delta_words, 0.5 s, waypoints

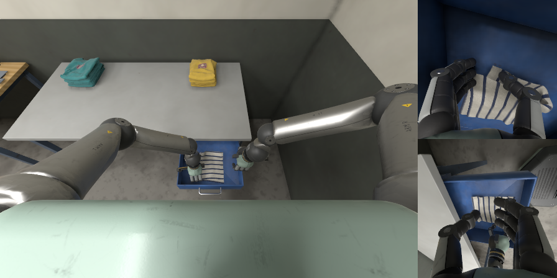R 148 714 283, -10 96 24, -2 24 -97, 26, tips 0 -23 145, 23 21 147, 0 21 146, -23 21 147. L -77 898 270, 0 100 -3, -13 3 99, 41, tips 0 30 145, 23 -29 147, 0 -29 147, -23 -28 147. Base. Head 0 60. Camera 1585, 0 87 49, 100 0 0

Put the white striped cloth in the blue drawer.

R right 0 close 1t500500500i500500500m500500500r500500500 L down 2 near 5 tipaway 0 close 32t500481495i500511497m500513498r500511497 B500500500 E500499
